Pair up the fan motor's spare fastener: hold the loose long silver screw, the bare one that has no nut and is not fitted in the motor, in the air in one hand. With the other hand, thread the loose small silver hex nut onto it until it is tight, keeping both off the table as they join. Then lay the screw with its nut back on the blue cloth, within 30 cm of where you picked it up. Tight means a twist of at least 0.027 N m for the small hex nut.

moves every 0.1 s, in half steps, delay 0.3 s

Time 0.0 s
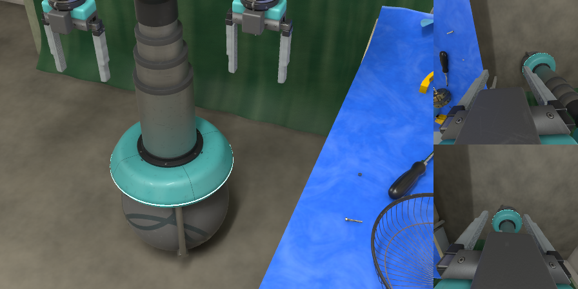C543 R440660466500600500407500536080e390597510 L519661462500600500407499536080e567596509

hold
L501500498
L505500494499494502500
L513502484498486504500
L522506475497476505500
L531510467496468507500e506518505
L540514458496460507500e508522506
L549518453497452510500
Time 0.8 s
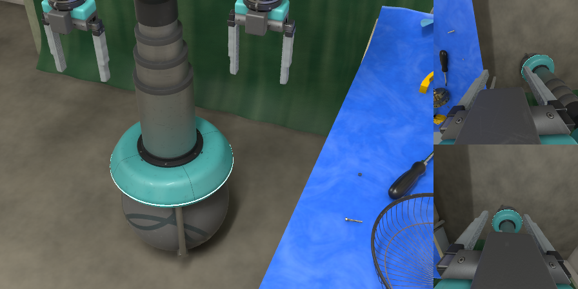C543 R440660466500600500407500536080e390597510 L521661460498600500404498529080e568599510

L555526452497446510500e509544505
L557534451499442511500e506546501
L560544450502440510500
L559554452504438509500
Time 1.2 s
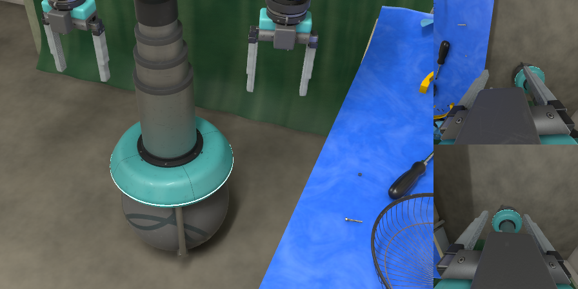C543 R440660466500600500407500536080e390597510 L530665451492600496400492498080e570606511

L555562454505438507500e491552482
L549566458507440504500e485546476
L542566459508442502500e478542468
L536566462510444498500e472540463
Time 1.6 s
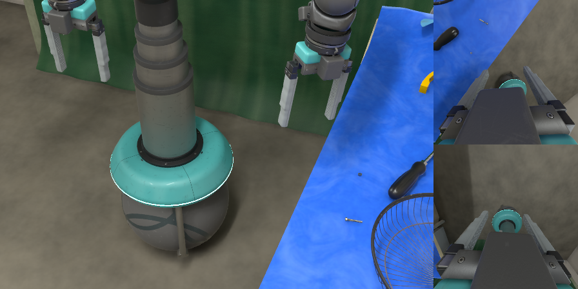C543 R440660466500600500407500536080e390597510 L542675440487599494412486455080e569617508

L530560464509448496500e468532461
L527550466508452493500e466524457
L525540466507458490500e463514458
L522528466505462487500e463508458
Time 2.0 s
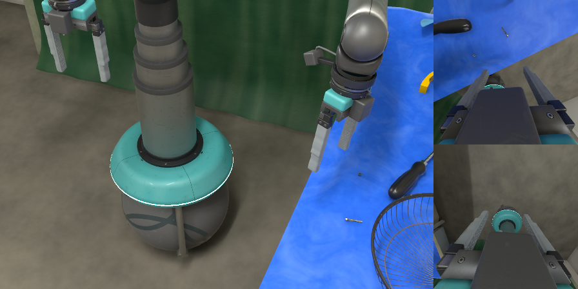C543 R440660466500600500407500536080e390597510 L550689432489599496438490422080e563625501

L522516466501464485500e466502462
L520506470501468485500e466496466
L519498472501474485500e467492469
L517492475498478486500e474492475
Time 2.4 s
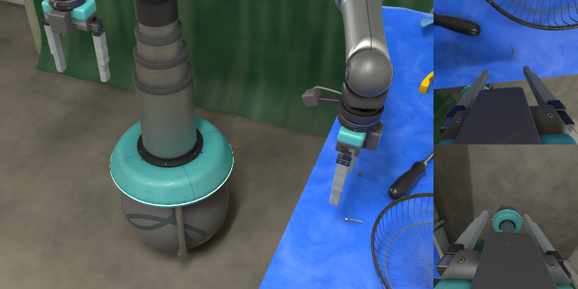C543 R440660466500600500407500536080e390597510 L554697424497600499464498407080e555627492

L517490480498482487500e480492483
L514490487497488492500e487494486
L507494490498492495500e490498493
Le496496495
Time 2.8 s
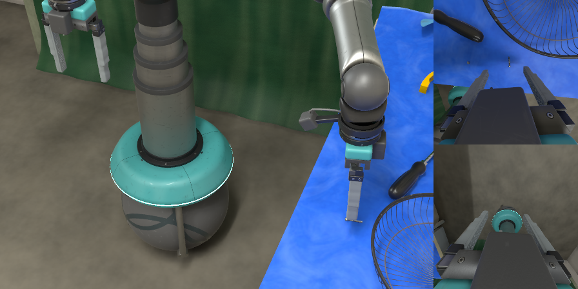C543 R440660466500600500407500536080e390597510 L558696418508600499483500402080e549626486

hold
L502500501
hold
L500500500500500500460
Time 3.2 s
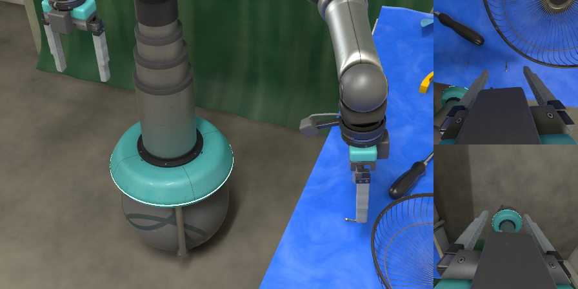C543 R440660466500600500407500536080e390597510 L560695417512599499488500401080e548625485

L500500500500500500460
L500502500500502500460
L500506500
L500510500500502500500
L501512498500504500460
L501516498500506500460
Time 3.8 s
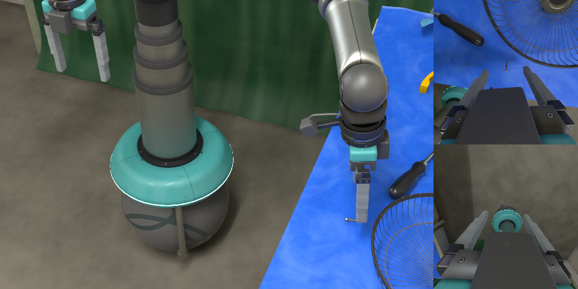C543 R440660466500600500407500536080e390597510 L560695417512599498487500401079e548625485

L501518498501506503460
L501520498501506503500
L501520498499506502500
L501520498500506500500
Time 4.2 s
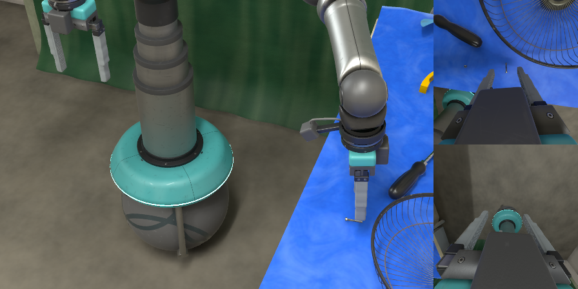C543 R440660466500600500407500536080e390597510 L560698416511599498483500401043e546626484

L502520501500504500500
L501520498
L503518499
L500518500
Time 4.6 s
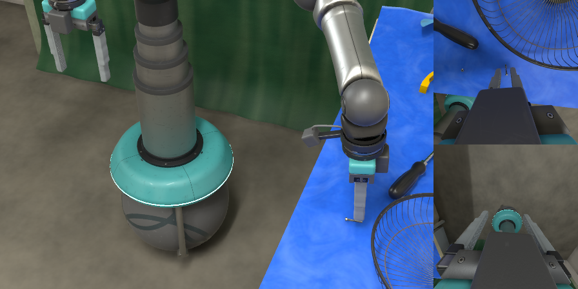C543 R440660466500600500407500536080e390597510 L560703416510599498479500402021e545629483

L500516500
L501514498
L501510498
L500506500
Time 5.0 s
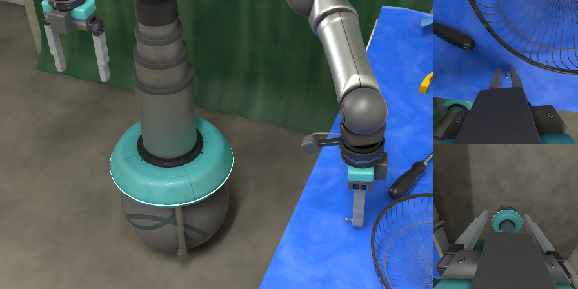C543 R440660466500600500407500536080e390597510 L560707416510599498479500402021e542630482

hold
hold
hold
L500502500
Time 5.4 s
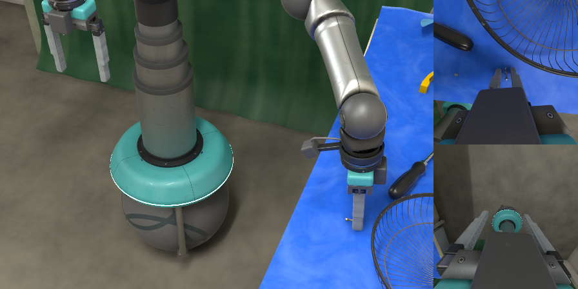C543 R440660466500600500407500536080e390597510 L560708416510599498479500402021e541631482

L500504500
hold
L498504499500502500500
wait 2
L500502500
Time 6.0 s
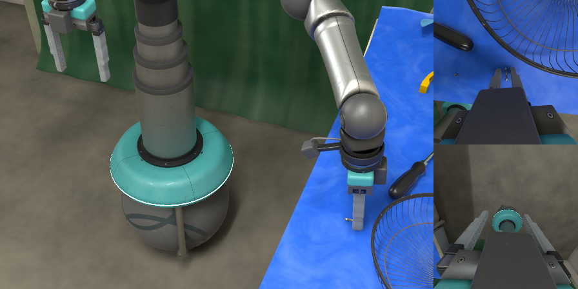C543 R440660466500600500407500536080e390597510 L560708416510599498479500402021e541631482

L500500500
L498500499
L498500499500500500479
L498500499
hold
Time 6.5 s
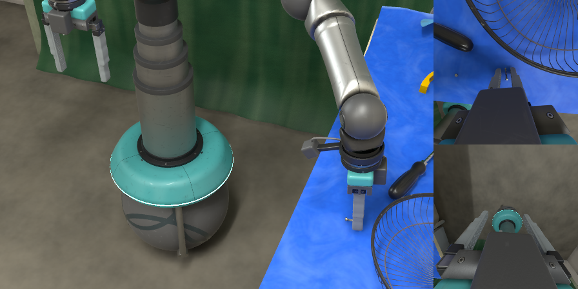C543 R440660466500600500407500536080e390597510 L560708416510599498479500402021e541631482

hold
hold
hold
L500498500
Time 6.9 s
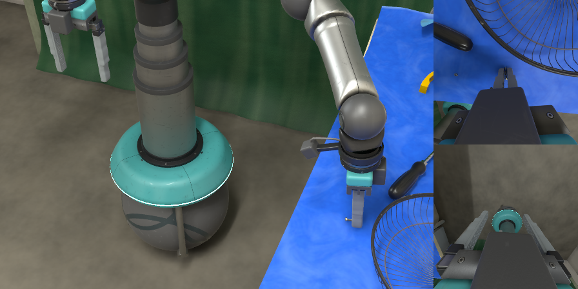C543 R440660466500600500407500536080e390597510 L560708416510599498479500402003e541631482

L500486500
L499470502
L496444503501500503500
L491420504503500508500
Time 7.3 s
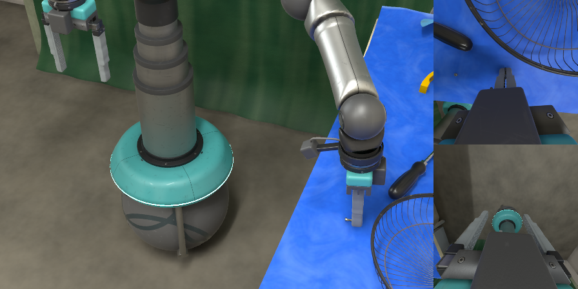C543 R440660466500600500407500536080e390597510 L560708416510599498479500402003e542631482

L470398509506502514500
L445392519509504521500
L411412532509506525500
R500500500500500500460 L384438541509506525500
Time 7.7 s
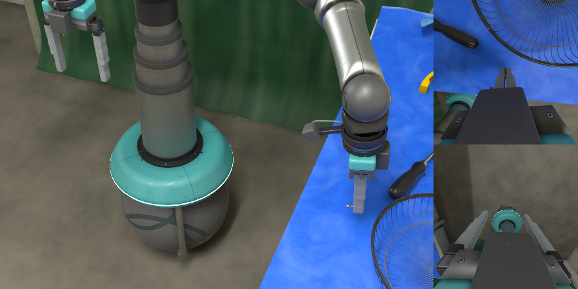C543 R440660466500600500407500536080e390597510 L559694417507600499479500402003e548624485

R500498500497498496460 L369460547509504525500e524488519
R497496496496496491460 L361468549509504525500e514496512
R494492495492494480460 L361472549509504525500e506500505
R494490495490490472460 L362472548508506527500
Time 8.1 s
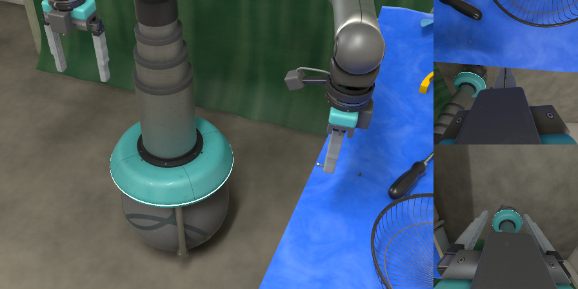C543 R440660466500600500407501536070e389597511 L539677423491599505474502403003e554620489

R490486493483486464466 L361472547508504527500
R491480491479484458500 L361472549508504527500
R489478490478484455500 L360470549508504527500
R489478492478484457500 L362470548507504526500
